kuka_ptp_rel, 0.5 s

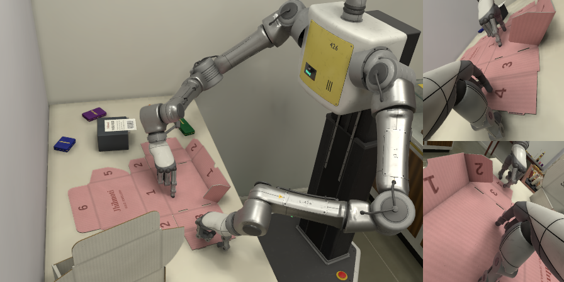R joints 43 27 -45 85 73 -67 -43, 638 -54 14, 2 1 -100, 4 100 1, 74, tips 9 -11 132, 16 111 134, 7 47 80, -11 44 71. L joints 26 50 -42 101 71 -45 -23, 606 227 6, 6 -12 -99, -52 85 -13, 28, tips 15 -20 121, 17 -82 124, 7 -47 80, -11 -44 72. Torso joints 774. Base. Camera 1066 1034 1037, -39 -72 -58, -90 43 7

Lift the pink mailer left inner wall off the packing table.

R: PTP_REL {A1 0.06, A2 -0.04, A3 0.01, A4 -0.14, A5 0.06, A6 -0.02, A7 -0.07}
R: GRIP(59.4)
L: PTP_REL {A1 0.07, A2 -0.03, A3 -0.02, A4 -0.10, A5 0.08, A6 -0.02, A7 -0.05}
L: GRIP(31.9)
L: SET_thumb({thumb_x -1.1, thumb_y 3.3, thumb_z 1.4})
